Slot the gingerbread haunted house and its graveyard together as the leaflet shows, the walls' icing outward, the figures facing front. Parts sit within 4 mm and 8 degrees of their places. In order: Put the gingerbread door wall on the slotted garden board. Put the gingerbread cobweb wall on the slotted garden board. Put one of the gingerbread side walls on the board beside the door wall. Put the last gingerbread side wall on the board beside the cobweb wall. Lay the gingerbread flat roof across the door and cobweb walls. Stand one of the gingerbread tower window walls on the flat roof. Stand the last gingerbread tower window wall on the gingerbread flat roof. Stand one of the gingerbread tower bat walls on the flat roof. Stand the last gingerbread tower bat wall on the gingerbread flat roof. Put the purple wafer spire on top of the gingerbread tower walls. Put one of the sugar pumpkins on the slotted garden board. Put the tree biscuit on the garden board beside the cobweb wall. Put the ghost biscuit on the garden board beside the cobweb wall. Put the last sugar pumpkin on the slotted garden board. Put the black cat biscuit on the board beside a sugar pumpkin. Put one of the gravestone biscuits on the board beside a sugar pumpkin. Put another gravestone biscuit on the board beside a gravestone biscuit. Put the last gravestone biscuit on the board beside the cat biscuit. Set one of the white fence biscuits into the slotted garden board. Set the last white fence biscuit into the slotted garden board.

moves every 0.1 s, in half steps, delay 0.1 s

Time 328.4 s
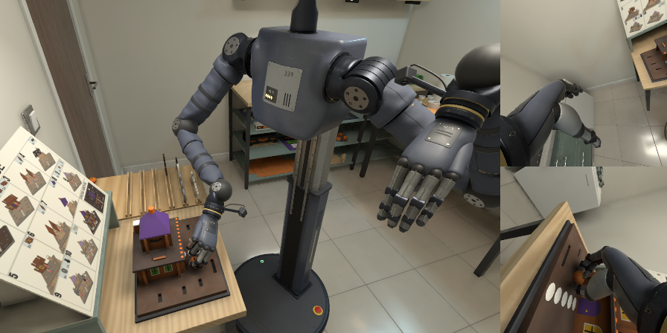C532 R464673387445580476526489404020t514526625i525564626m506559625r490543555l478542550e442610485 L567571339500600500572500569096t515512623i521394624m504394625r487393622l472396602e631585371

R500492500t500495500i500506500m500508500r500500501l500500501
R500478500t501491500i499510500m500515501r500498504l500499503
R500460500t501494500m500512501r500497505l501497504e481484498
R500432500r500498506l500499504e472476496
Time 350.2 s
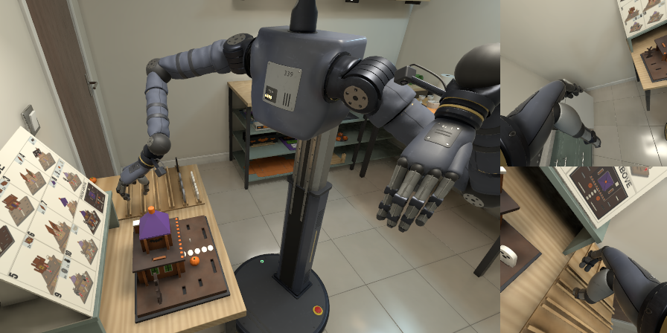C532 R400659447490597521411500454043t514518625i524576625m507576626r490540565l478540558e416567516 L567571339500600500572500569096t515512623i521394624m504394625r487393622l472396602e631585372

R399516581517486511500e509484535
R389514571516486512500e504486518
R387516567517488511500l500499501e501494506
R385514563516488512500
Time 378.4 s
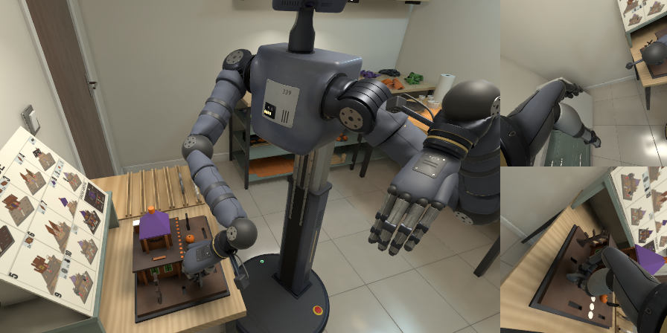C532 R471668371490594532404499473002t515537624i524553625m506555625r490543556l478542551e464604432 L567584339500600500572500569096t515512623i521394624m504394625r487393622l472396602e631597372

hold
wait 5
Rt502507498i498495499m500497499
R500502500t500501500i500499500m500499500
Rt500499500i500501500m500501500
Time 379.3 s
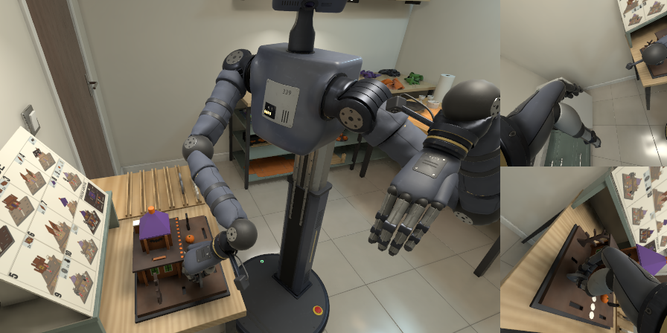C532 R471669371490594532404499473003t515536624i524554626m506555625r490543556l478542551e464604432 L567584339500600500572500569096t515512623i521394624m504394625r487393622l472396602e631597372

R502500501t500498500i500503500m500503500
R502496501t500497500i500505500m500504500
R500494500t501493500i500510500m500507500r500499502l500499501
Ri500509499m500507500l500499503
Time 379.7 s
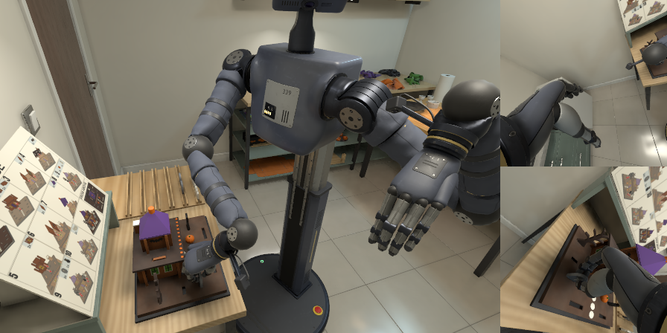C532 R472668371490594532404499473010t514533624i524558626m506559625r490543556l478542551e464604432 L567584339500600500572500569096t515512623i521394624m504394625r487393622l472396602e631598372

Rr500498506l501497504
Rt500499500r500499504l501498505
Rl501500502
R500498500r500500502l500500502 L500498500
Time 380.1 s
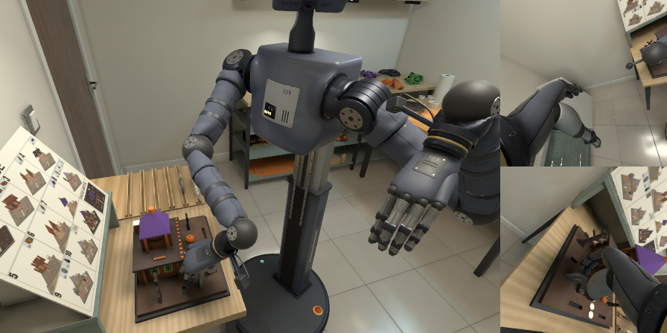C532 R472668371490594532404499473022t515528624i524566625m506565625r490541562l478539556e464604432 L567584339500600500572500569096t515512623i521394624m504394625r487393622l472396602e631598372

R500488500r500500502l500500502e500488497 L500488500e500490500
R500472500r500500502e500470497 L502474501e500474500
R499460502r500500502l501500502e501460498 L500460503e500462500
R499458502r500500502e503458500 L500458503e500458503
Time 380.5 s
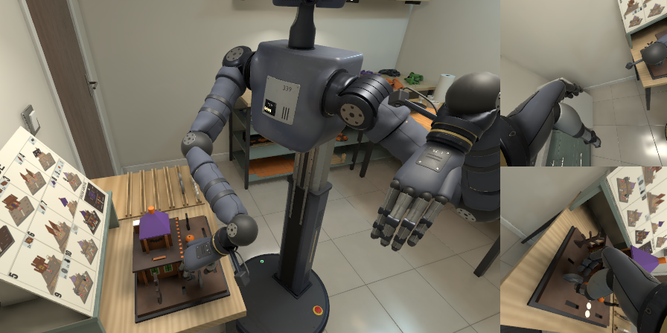C532 R472664370490594532404499473022t515528625i524566625m506565625r490541564l478539558e464601431 L567580339500600500572500569096t515512623i521394624m504394625r487393622l472396602e631595371

R499466502e503464500 L499466502e500464503
R500482500l500500501e501480498 L500482500
hold
hold
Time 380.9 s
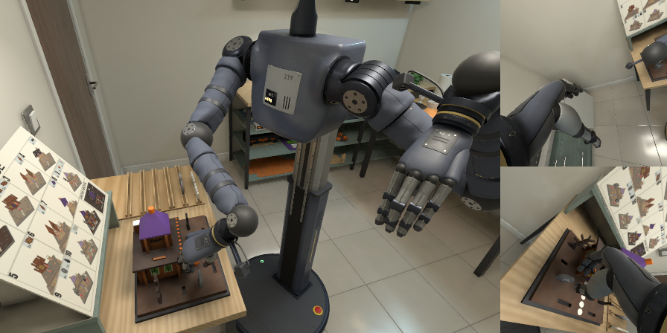C532 R472658371490594532404499473022t515528625i524566625m506565625r490541565l479539559e464593431 L567574339500600500572500569096t515512623i521394624m504394625r487393622l472396602e631588372

R500498500
L499498502
hold
R499486502
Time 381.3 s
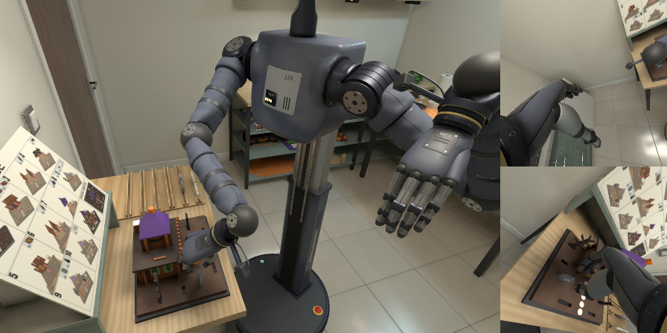C532 R472658371490594532404499473022t515528625i524566625m506565625r490541566l479539560e464594431 L567574339500600500572500569096t515512623i521394624m504394625r487393622l472396602e631588371

R499466502
R497456530
R493456568e431490533
R489472603500498500500e407468539
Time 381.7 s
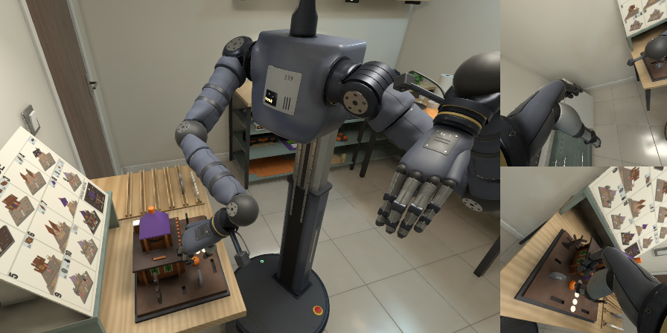C532 R471650377490594532404499473022t515528625i524566625m506565625r490541566l479539560e455592435 L567574339500600500572500569096t515512623i521394624m504394625r487393622l472396602e631588371

R485494627e403456544
R482508641503498500500e413464554
R484512642504498498500e426474559
R485512640504498498500e437480562
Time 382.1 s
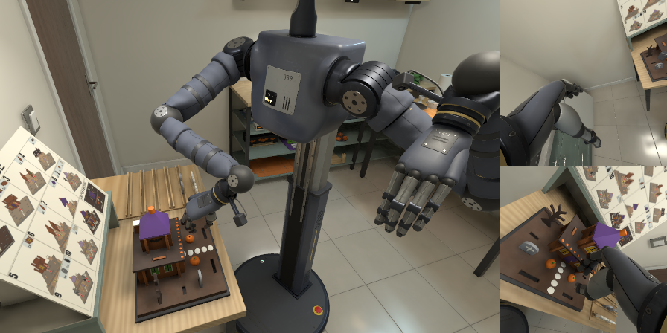C532 R468649402489595531404498471022t515528625i524566625m506565625r490541566l479539560e440586443 L567574339500600500572500569096t515512623i521394624m504394625r487393622l472396602e631588371

R482512638501498498500e442464552
R469512635501498498500e444450550
R451512632e443460570
R439512627503498500500e443470593
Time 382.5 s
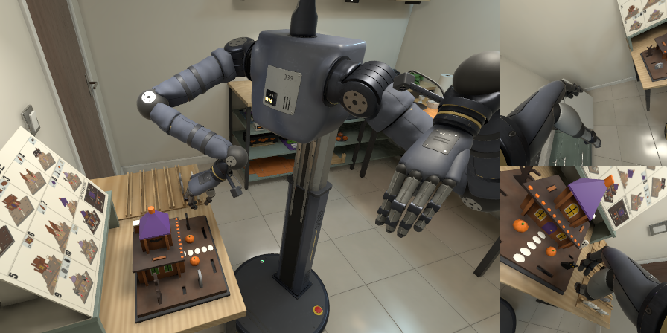C532 R462652431489595530405499469022t515528625i524566625m506565625r490541566l479539560e427578455 L567574339500600500572500569096t515512623i521394624m504394625r487393622l472396602e631588371

R433514623e446476615
R430512620501498498500
R430512620501498498500e467470651
R433512613500498500500e487482677
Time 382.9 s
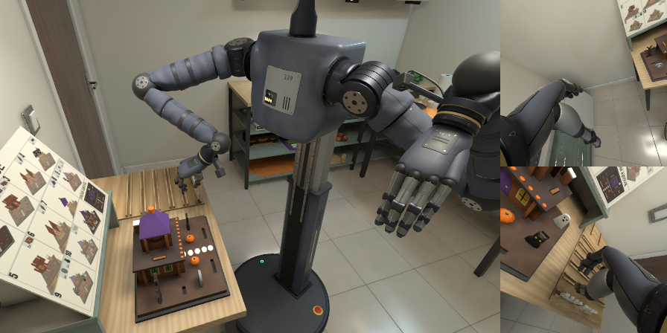C532 R448655457490595531405500467022t515528625i524566625m506565625r490541566l479539560e415572479 L567574339500600500572500569096t515512623i521394624m504394625r487393622l472396602e631588371

R440514603500498500500e510488687
R456520577e523496644
R473526545e522506580
R488520519502498501500e514510531
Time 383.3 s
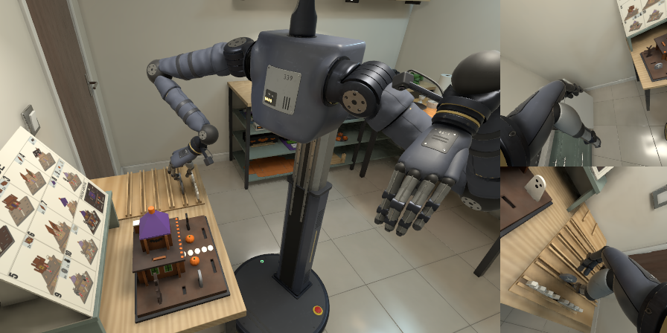C532 R436659477490595531406501466022t515528625i524566625m506565625r490541566l479539560e416569515 L567573340500600500572500569096t515512623i521394624m504394625r487393622l472396602e631588371

R498508503
R500502497
hold
Rt500502500m500499500
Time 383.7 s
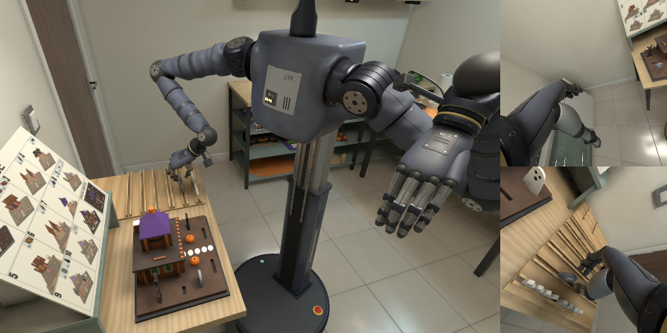C532 R435661477489594531406500466022t515528625i524566625m506565625r490541566l479539560e417570519 L567574339500600500572500569096t515512623i521394624m504394625r487393622l472396602e631588371

R498510499497500500500t500505500i499496500m500495500e503508502
R495524496t500505500e509520505
R497532498t500505500i500496500m500495500e511526509
R500534497t500505500i500496500m500495500e511528509
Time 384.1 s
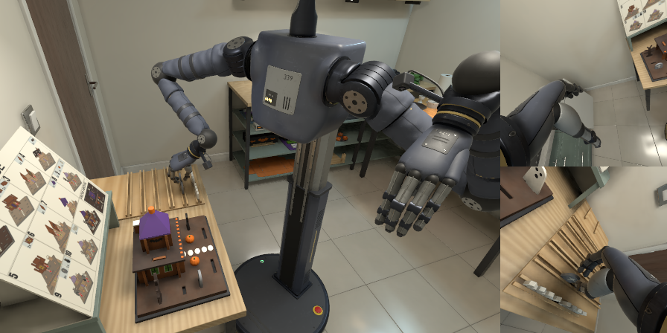C532 R435664477489595530406500466014t515533625i523562625m506561625r490541566l479539560e418572520 L567574339500600500572500569096t515512623i521394624m504394625r487393622l472396602e631588371

R500528500t500505500i500496500m500495500e509522505
R500516500t500505500i500496500m500495500
R500508500t500501500i500496500m500498500
R500504500t500500499i500496500m500500499
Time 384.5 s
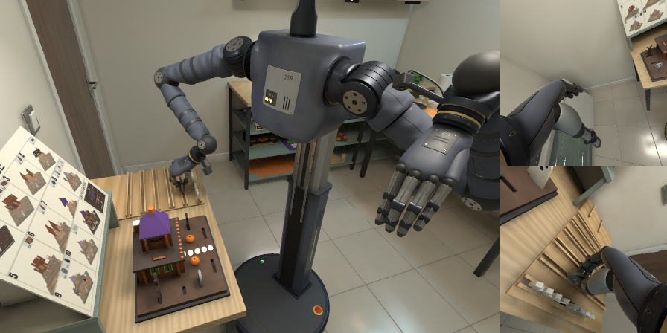C532 R435669477489595530406500465005t515537625i524557625m506556626r490541566l479539560e420577520 L567574339500600500572500569096t515512623i521394624m504394625r487393622l472396602e631588371

Rt500502499i500499500m500499499
Rt501509498i500499499m500497499l500500499
Rt501513496i499497498m500494498r500500497l500500497
Rt501515495i499495498m500493497l501500497
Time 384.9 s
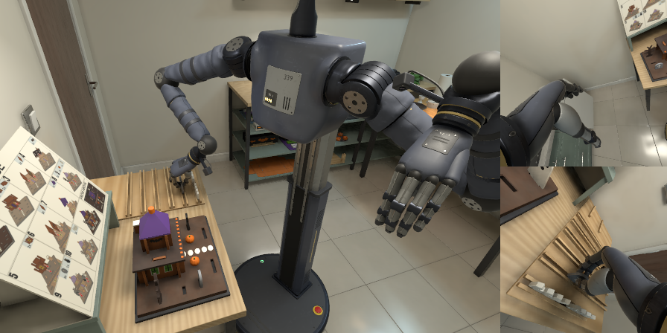C532 R435669477489595530406500466004t515538625i524557625m506556625r490541565l478539559e420577520 L567574339500600500572500569096t515512623i521394624m504394625r487393622l472396602e631588371

Ri499494498m500492497r500500497
R500488500r500500497l501501498
R500472500l501501498
R507452485r500500497l500500498
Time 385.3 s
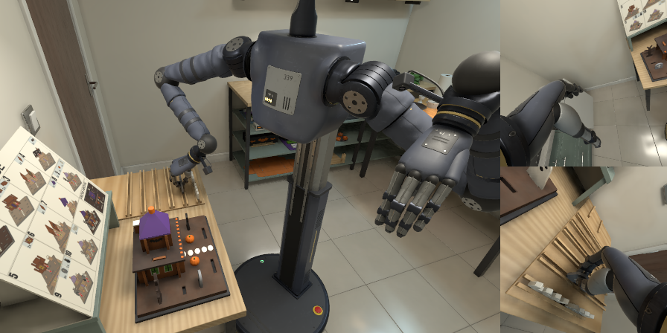C532 R435667477489595530406500465002t515539624i524556625m507555626r490541561l479540556e420576520 L567574339500600500572500569096t515512623i521394624m504394625r487393622l472396602e631588371

R517436462l500500498
R533440432500498500500r500501497l500500498e484510442
R546456404e484532397
R551466388r500501498l500501498e493544375
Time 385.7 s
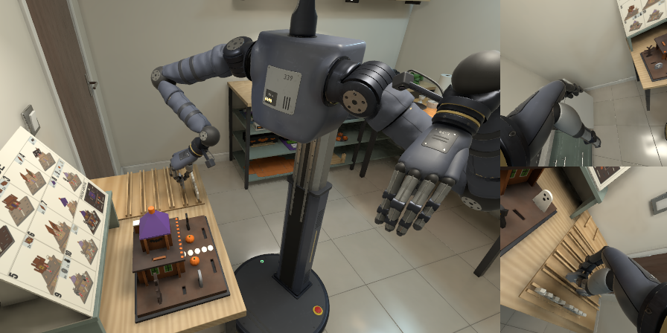C532 R440655467489595530406500465002t515539624i524556625m507555626r490541558l479540553e418575516 L567573339500600500572500569096t515512623i521394624m504394625r487393622l472396602e631588371

R554468385501498498500e504542371
R554468388e515534370
R553468389t501513496m499492496r499501499l500501499e515502353
R550468387500498500500e519474345
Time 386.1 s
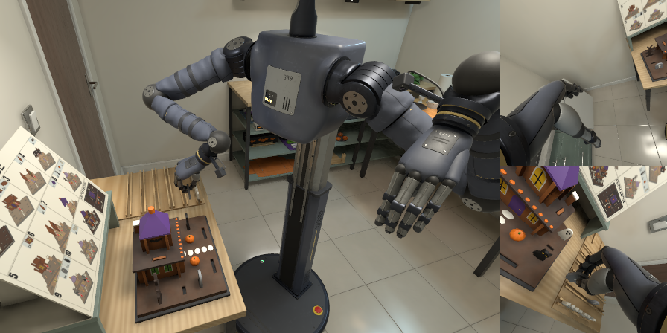C532 R452648442489595530407501464002t515539624i524556625m507555626r490542557l478541551e418584489 L567574339500600500572500569096t515512623i521394624m504394625r487393622l472396602e631588371

R542466383e527460357
R532466380e531442372
R519468378501498498500e531414382
R507468376e536420401
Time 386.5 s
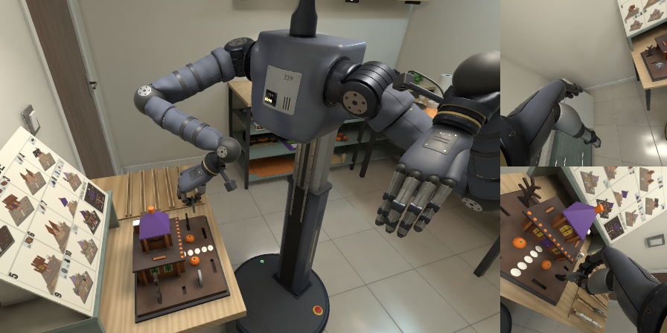C532 R460641413488594531407501463002t516539625i524556625m507555626r489542556l478542551e426570451 L567574339500600500572500569096t515512623i521394624m504394625r487393622l472396602e631588371

R501466377498498499500e539450427
R501476377e546476437
R503488376e554492440
R503508376498498499500e563530448
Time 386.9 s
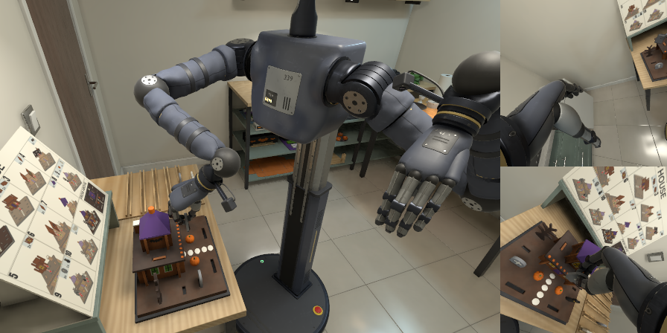C532 R461636389489594531407501462002t516539625i524556625m507555626r489542556l478542551e433563439 L567574339500600500572500569096t515512623i521394624m504394625r487393622l472396602e631588371

R503532378e575572459
R501566410e576596478
R499596449499498502500e570606498
R497598480e557594511
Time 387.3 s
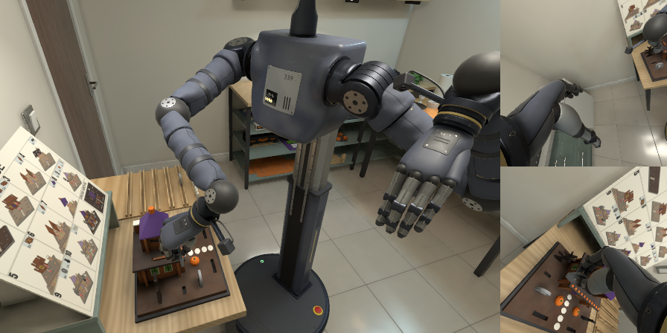C532 R462648365490594531408503461002t516539625i524556625m507555626r489542556l478542551e453581430 L567574339500600500572500569096t515512623i521394624m504394625r487393622l472396602e631588371

R498580496e542568515
R497556500
R499542502
R499526502
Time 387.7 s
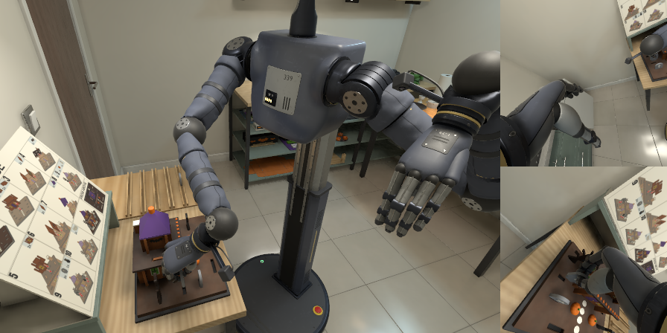C532 R461660364489594531408502461002t516539625i524556625m507555626r489542556l478542551e459590431 L567574339500600500572500569096t515512623i521394624m504394625r487393622l472396602e631588371

hold
hold
hold
hold
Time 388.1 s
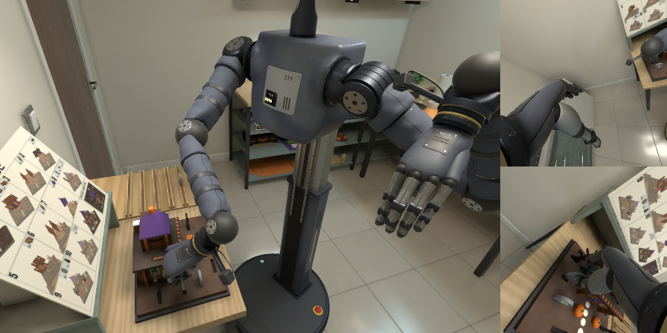C532 R461662364489595530408501461002t516539625i524556625m507555626r489542556l478542551e460591431 L567574339500600500572500569096t515512623i521394624m504394625r487393622l472396602e631588371

hold
R502504501
R502508501500498503500
R503510500501498506500
R503510500499498504500
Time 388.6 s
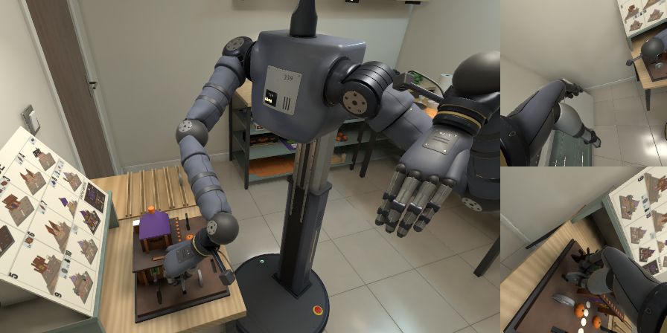C532 R461663365488594530408501460002t516539625i524556625m507555626r489542556l478542551e461592431 L567574339500600500572500569096t515512623i521394624m504394625r487393622l472396602e631588371

R500510500500498503500e512512504
R497512500e511514506
R500512500t502513495r500501500e509512505
R500512500e508506503
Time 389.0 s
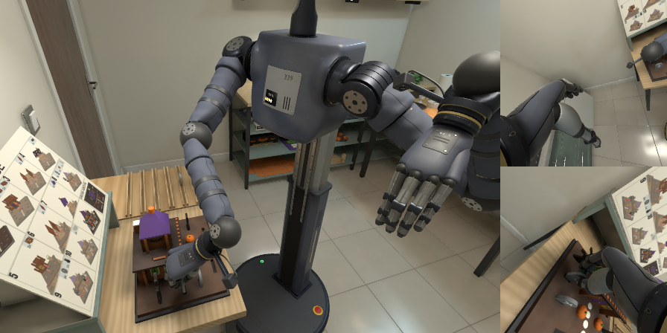C532 R462666364485594531409499459002t516539625i524556625m507555626r489542556l478542551e464594431 L567574339500600500572500569096t515512623i521394624m504394625r487393622l472396602e631588371

R500510500
R502512501
R502512501
hold
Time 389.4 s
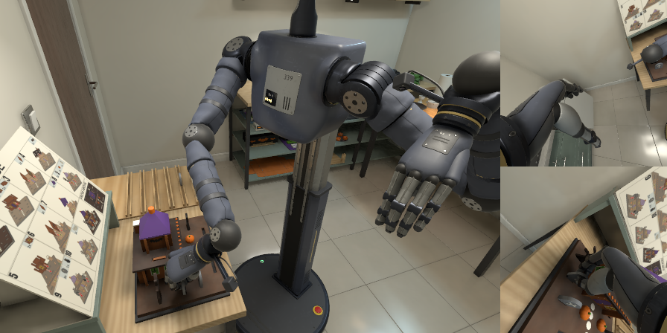C532 R462668364485594531409499459002t516539624i524556625m507555625r490543556l478542551e465595432 L567574339500600500572500569096t515512623i521394624m504394625r487393622l472396602e631588371

hold
Rt501510497i499496499m499494497
R499504502t500503499i500499499m500498499
Rt500499500i500501500m500501500
R499500502t500498500i500502500m500502500
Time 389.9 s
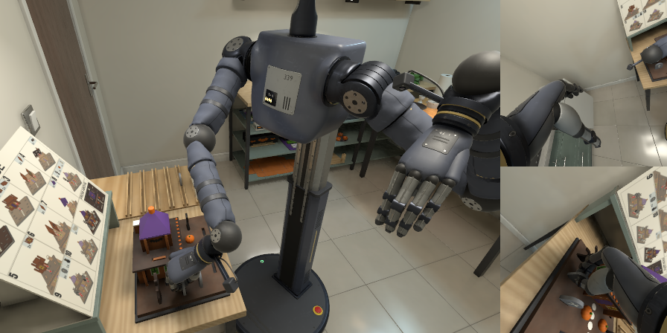C532 R462669364485594530409499459003t516538625i524557625m507555625r490543556l478542551e466595432 L567574339500600500572500569096t515512623i521394624m504394625r487393622l472396602e631588371

R499498502t500497500i500503500m500503500
R500492500t500496500i500504500m500504500
R500476500t500492500i500507500m500508500r500498503l500498504
R499456502i500505500r500499503l500499503
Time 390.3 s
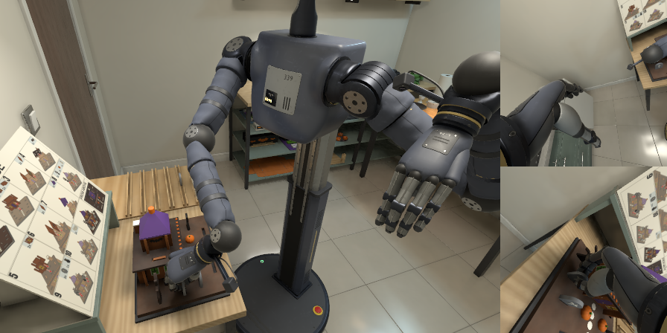C532 R462668365485594531409499459010t516534625i524560625m507559625r490543556l478542551e465595432 L567574339500600500572500569096t515512623i521394624m504394625r487393622l472396602e631588371

R497428508r500498506l501498506
R494404518498500499500t499499500r500500504l501500503
R490392543497502498500r500500504l500500503e421470530
R483392568497502498500r500500502l500500502e410470544
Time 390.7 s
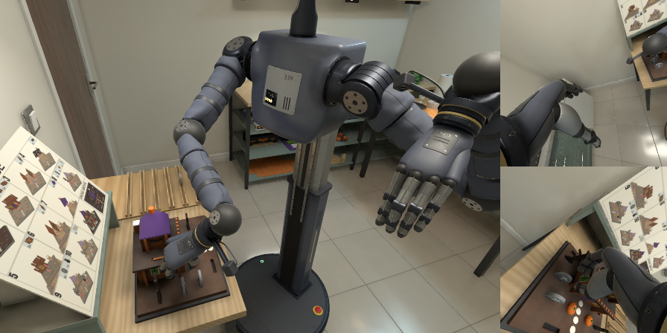C532 R461651367485595529409498459022t515528625i524565625m507565625r490541562l478540557e452590436 L567574339500600500572500569096t515512623i521394624m504394625r487393622l472396602e631588371

R476394583495502496500m499500500r500500502e410466551
R476400590495502496500l501500501e406434549
R473426603495502496500r500499501l501500501e406416556
R469456618495502496500r500499501e411418573
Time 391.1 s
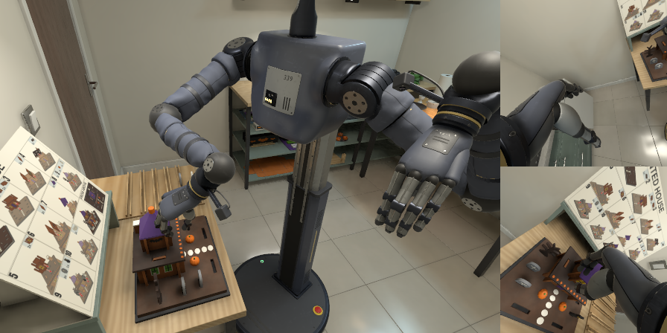C532 R457631382487596525408498460022t515528625i524565625m506565625r490541564l478540558e436582444 L567574339500600500572500569096t515512623i521394624m504394625r487393622l472396602e631588371

R468494627494502495500e422428584
R468522630494502495500r500500501e434428585
R468538630494504495500e446440590
R468542630495504494500e459472605
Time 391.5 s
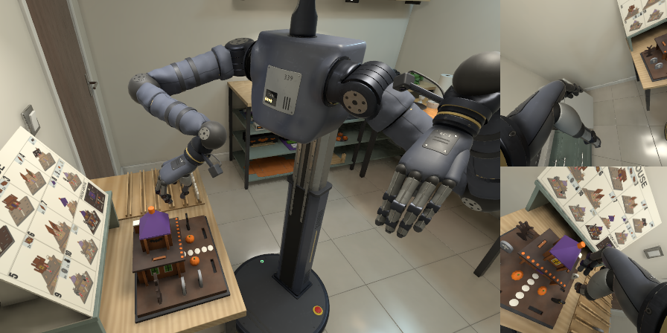C532 R451628408490598519408498461022t515528625i524565625m506565625r490540566l479540559e419565461 L567574339500600500572500569096t515512623i521394624m504394625r487393622l472396602e631588371

R469544628494504495500e467494621
R469544628494502495500e478510642
R469544628494502495500
R469544628491502495500
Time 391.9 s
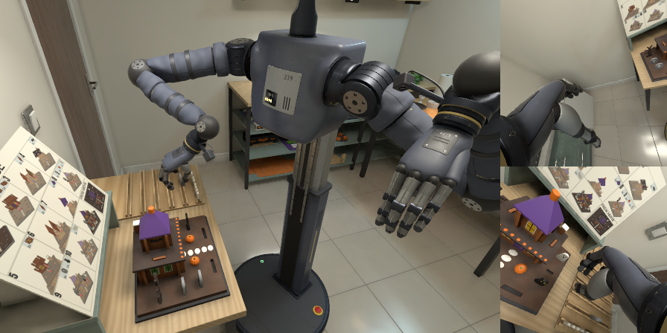C532 R444637435494599514407499463022t515528625i524565625m506565625r490541566l479540559e412563487 L567574339500600500572500569096t515512623i521394624m504394625r487393622l472396602e631588371

R472542625491502495500e532504687
R472542625491502495500e562500697
R468542627491502498500e577476678
R468540627491502498500e583454645
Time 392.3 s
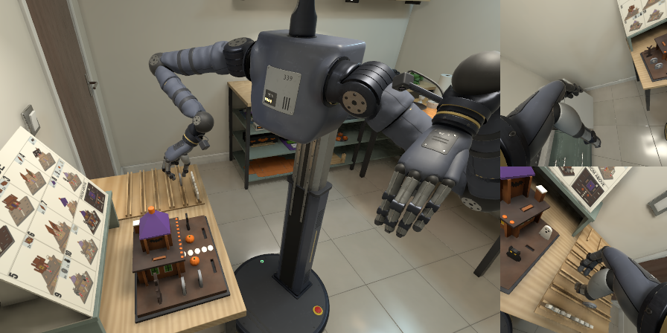C532 R437647462498600507407501464022t515528625i524565625m506565625r490541566l479540559e419564527 L567574339500600500572500569096t515512623i521394624m504394625r487393622l472396602e631588371

R471540616492502497500
R473540600492502497500
R483540565
R493536532
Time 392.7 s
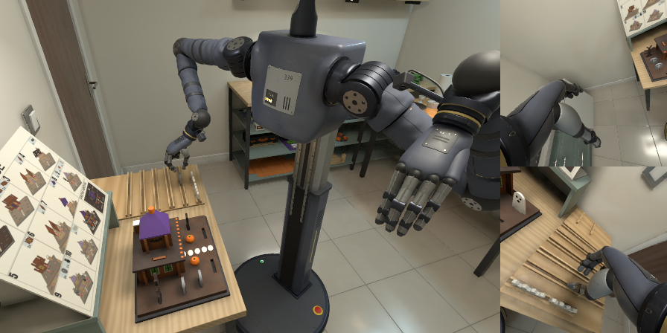C532 R431656487500600501406500465022t515528625i524565625m506565625r490541566l479540559e434553552 L567573339500600500572500569096t515512623i521394624m504394625r487393622l472396602e631588371

R497522510
hold
hold
hold
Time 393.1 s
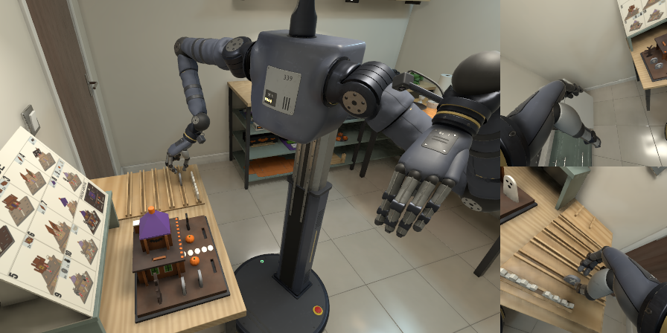C532 R430661492500600501406500466022t515528625i524565625m506565625r490541566l479540559e434554552 L567574339500600500572500569096t515512623i521394624m504394625r487393622l472396602e631588371

hold
R497512498t500505500i499497501m500495500
R495526496498500499500t500506500i499496501
R497532498t500506500i500495500m500495500
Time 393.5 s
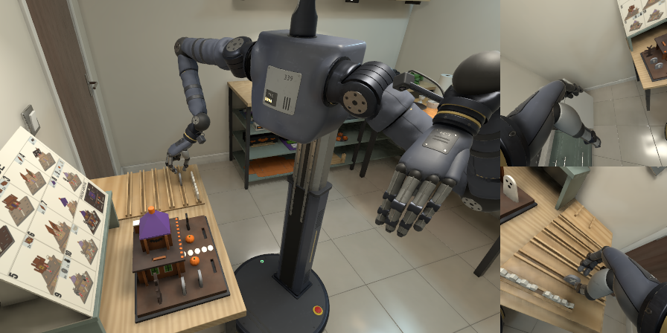C532 R430663491500600500406500466017t515531625i524564626m506563626r490541566l479540559e433556550 L567574339500600500572500569096t515512623i521394624m504394625r487393622l472396602e631588371

R500530500t500505500i500493500m500495500
R502522501t500505500i500494500m500495500
R500514500t500505500i500493500m500494500
R500508500t500502499i500493499m500494499
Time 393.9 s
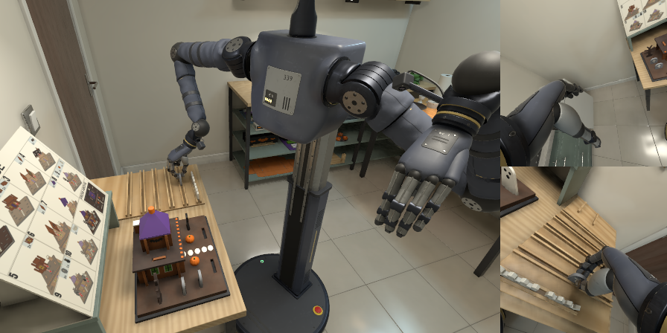C532 R430668491501600500406500466006t515536625i524557626m506557626r490541566l479540559e430558547 L567574339500600500572500569096t515512623i521394624m504394625r487393622l472396602e631588371

Rt501505498i499497498m500498498
Rt501511496i499496498m500498498r500500498l500500499
Rt502517494i498496497m500497497r500500497l500500497
Rt502515495i498494497m500495497r500500497
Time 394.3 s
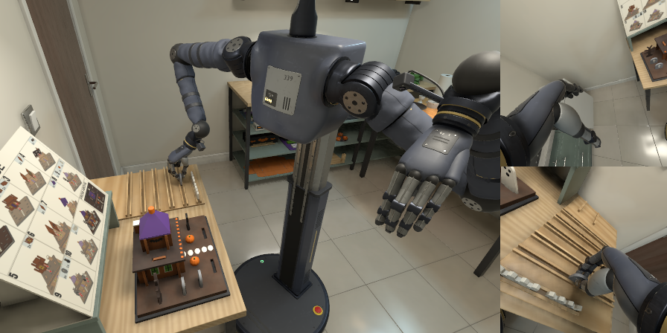C532 R430669491500600500406500466003t515537624i524555626m506555625r490541566l479540559e430559546 L567574339500600500572500569096t515512623i521394624m504394625r487393622l472396602e631588371

Rm500494497r500500497l501501498
R500496500t502512496i499492498r500500497l501501498
R500482500l501501498
R501468496r500500497l500500498
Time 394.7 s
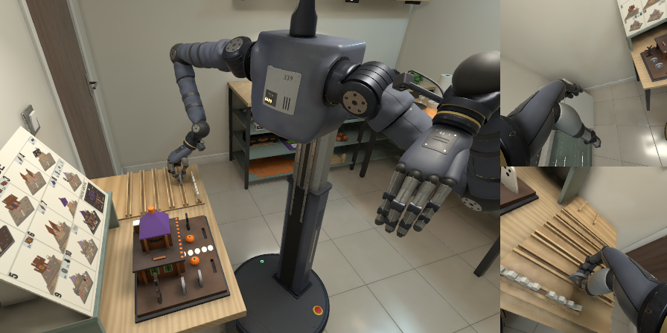C532 R430669491500600500406500466002t515539624i524556625m507556625r490541562l479540556e430559547 L567574339500600500572500569096t515512623i521394624m504394625r487393622l472396602e631588371

R504454472499502502500
R507450445i498493497r500501497l500500498
R511466410
R517488384
